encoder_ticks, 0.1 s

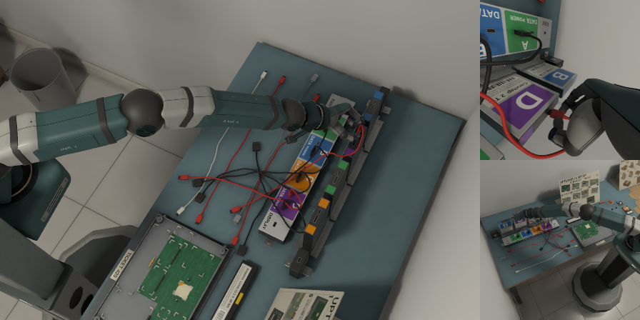R joints 54 81 41 -1 -77, 529 -709 168, -12 -84 -53, 99 -5 -15, 1, tips 18 36 106, 18 60 107, 7 45 63. Torso joints 768. Base. Camera -197 -756 1431, 39 23 -89, 37 -93 -7
2668,2972,2515,2035,1175,1,18,36,106,18,60,107,7,45,63,768,0,0,2048

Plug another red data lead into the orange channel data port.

2667,2977,2504,2039,1175,0,18,43,103,19,54,104,7,45,63,768,0,0,2048
